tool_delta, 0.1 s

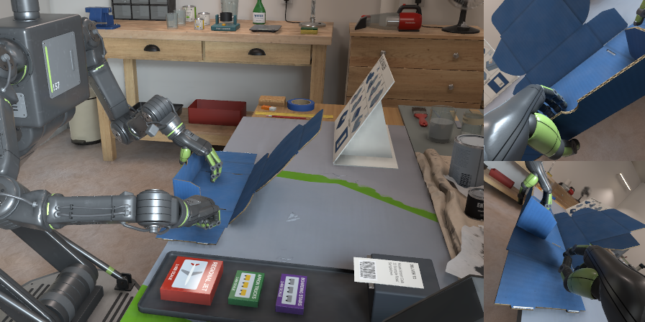R -89 597 1016, 20 93 32, 49 -38 79, 0, tips 33 78 95, 29 109 121, 5 41 64, -10 37 59, -22 38 55. L -115 590 1305, 8 100 -2, -98 8 19, 57, tips 15 -13 125, 21 -84 125, 4 -85 125, -12 -77 121, -28 -79 109. Base. Camera 1324, 0 38 92, 100 0 0

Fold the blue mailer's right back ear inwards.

R452500498500498505500t500500500i500501500m500500500r500500500l500500500 L500503507497500500496t500500500i500503500m500503500r500500500l500499500
